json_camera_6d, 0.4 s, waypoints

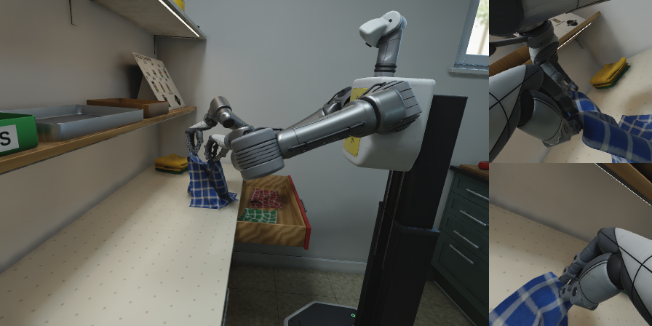R -228 -52 1206, -11 97 24, -92 -19 35, 0, tips 17 40 134, 25 55 136, 6 56 136, -11 51 132. L -127 -21 1119, -42 71 56, 50 70 -51, 0, tips 18 -44 133, 24 -59 135, 6 -60 135, -11 -56 131. Base. Camera 1313, 7 -96 -26
{"right": {"position": [-0.228, -0.052, 1.206], "rotation": [-0.379, 0.180, -0.908, -0.919, -0.190, 0.346], "gripper": 0.000, "thumb": [0.017, 0.040, 0.134], "index": [0.025, 0.055, 0.136], "middle": [0.006, 0.056, 0.136], "ring": [-0.011, 0.051, 0.132]}, "left": {"position": [-0.127, -0.021, 1.119], "rotation": [0.754, -0.066, 0.653, 0.503, 0.697, -0.510], "gripper": 0.000, "thumb": [0.018, -0.044, 0.133], "index": [0.024, -0.059, 0.135], "middle": [0.006, -0.060, 0.135], "ring": [-0.011, -0.056, 0.131]}, "base": [0.000, 0.000, 0.000]}

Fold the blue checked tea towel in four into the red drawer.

{"right": {"position": [-0.219, -0.085, 1.237], "rotation": [-0.495, 0.155, -0.855, -0.861, -0.217, 0.460], "gripper": 0.000, "thumb": [0.018, 0.052, 0.131], "index": [0.023, 0.047, 0.133], "middle": [0.006, 0.051, 0.133], "ring": [-0.011, 0.051, 0.132]}, "left": {"position": [-0.136, -0.050, 1.132], "rotation": [0.861, -0.017, 0.509, 0.373, 0.701, -0.608], "gripper": 0.000, "thumb": [0.018, -0.050, 0.131], "index": [0.023, -0.055, 0.133], "middle": [0.006, -0.058, 0.134], "ring": [-0.011, -0.057, 0.131]}, "base": [0.000, 0.000, 0.000]}
